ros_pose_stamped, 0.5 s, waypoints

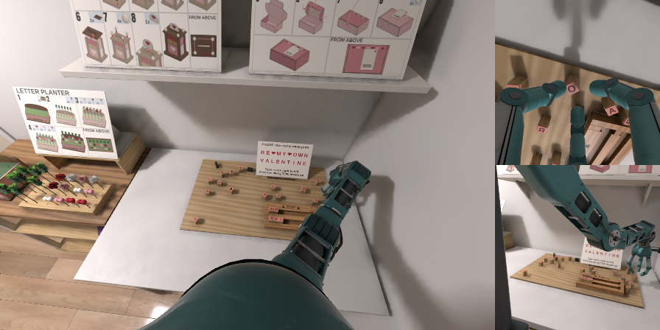R 574 -325 77, 0 0 -100, -97 23 0, 33, tips 0 -25 153, 22 13 152, -21 12 152. Base. Camera 107 7 785, 64 6 -76, 9 -100 0
pose: {position: {x: 0.5741, y: -0.3250, z: 0.0766}, orientation: {x: -0.619, y: 0.786, z: -0.001, w: 0.001}}
gripper: {position: 0.0330}
thumb: {thumb_x: 0.0000, thumb_y: -0.0246, thumb_z: 0.1526}
index: {index_x: 0.0222, index_y: 0.0128, index_z: 0.1524}
middle: {middle_x: -0.0209, middle_y: 0.0121, middle_z: 0.1523}
base: {forward: 0.0000, left: 0.0000, turn_left: 0.000}

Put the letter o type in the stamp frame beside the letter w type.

pose: {position: {x: 0.5733, y: -0.3240, z: 0.0420}, orientation: {x: -0.616, y: 0.788, z: -0.001, w: 0.000}}
gripper: {position: 0.0344}
thumb: {thumb_x: 0.0000, thumb_y: -0.0257, thumb_z: 0.1526}
index: {index_x: 0.0223, index_y: 0.0127, index_z: 0.1524}
middle: {middle_x: -0.0222, middle_y: 0.0127, middle_z: 0.1523}
